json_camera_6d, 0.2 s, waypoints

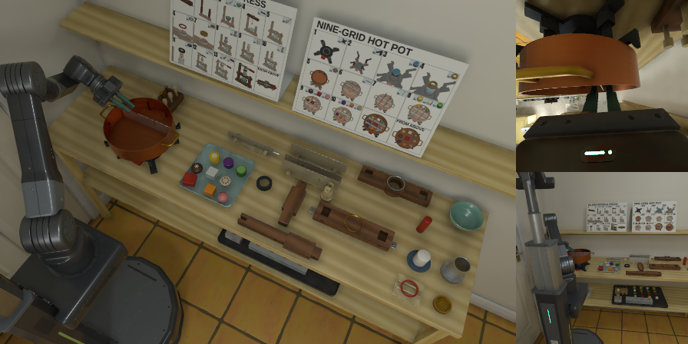R -485 -242 1532, 76 61 25, 45 -75 48, 15. Base. Camera 1336, 0 -53 -85
{"arm": {"position": [-0.485, -0.242, 1.532], "rotation": [-0.477, 0.251, 0.842, 0.449, -0.754, 0.479], "gripper": 0.015}, "base": [0.000, 0.000, 0.000]}

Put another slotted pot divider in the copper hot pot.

{"arm": {"position": [-0.485, -0.266, 1.494], "rotation": [-0.474, 0.256, 0.842, 0.437, -0.762, 0.478], "gripper": 0.015}, "base": [0.000, 0.000, 0.000]}
